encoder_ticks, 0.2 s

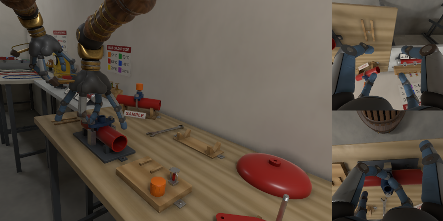R joints 21 53 -114 91 50 -72 42, 490 46 977, -1 0 -100, 75 66 -1, 10, tips 0 -15 163, 118 0 177, 1 15 162, -116 0 177. L joints -63 49 127 123 -16 -75 -120, 500 406 1087, 39 15 -91, -70 69 -19, 110, tips 0 65 179, 64 0 179, 0 -65 179, -65 0 178. Torso joints 722. Base. Camera 199 -593 1238, 69 67 -29, 71 -69 9
2292,2645,757,3079,2619,1227,2530,10,0,-15,163,118,0,177,1,15,162,-116,0,177,1332,2602,3495,3449,1868,1197,678,110,0,65,179,64,0,179,0,-65,179,-65,0,178,722,0,0,2048

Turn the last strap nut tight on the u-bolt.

2292,2649,750,3080,2615,1234,2513,0,0,-14,162,118,0,177,1,14,161,-116,0,177,1332,2602,3495,3448,1868,1198,678,110,0,64,179,65,0,179,0,-65,179,-65,0,179,722,0,0,2048
